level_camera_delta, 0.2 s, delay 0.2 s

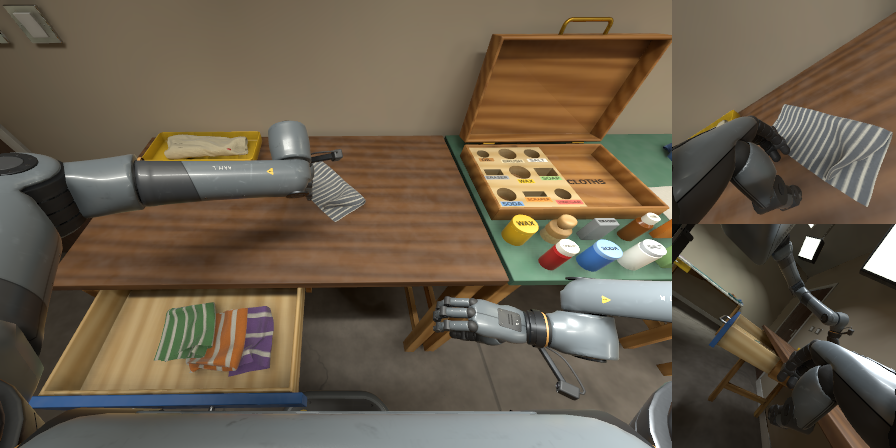R 238 567 160, -53 83 16, -80 -56 24, 34, tips 17 21 124, 26 72 124, 6 72 124, -15 72 121. L -76 485 503, 6 100 -6, 18 -7 -98, 45, tips 17 -16 123, 26 -78 125, 6 -78 125, -15 -77 121. Base. Head 0 52. Camera 1413, 0 79 62, 100 0 0

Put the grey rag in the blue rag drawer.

R500500500500500500501t500499499i500500500r500500500 L523503480488498503499t500500500i500500500m500500500r500500500 B500500500 E501500
